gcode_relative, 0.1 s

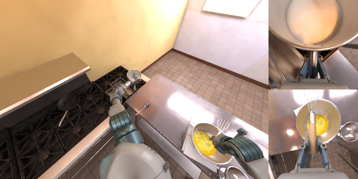R 478 -60 1232, 37 7 -93, 17 -99 0, 21. L 371 781 927, 17 37 -91, 91 -42 0, 0. Base. Head 64 52. Camera 23 79 1830, 27 55 -79, 90 -44 0

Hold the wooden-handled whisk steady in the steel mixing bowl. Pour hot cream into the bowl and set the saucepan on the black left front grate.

T1 G91 G1 X0.0 Y0.0 Z0.0 A0.0 B0.0 C0.0 S0.0
T2 G91 G1 X-0.8 Y0.5 Z-2.3
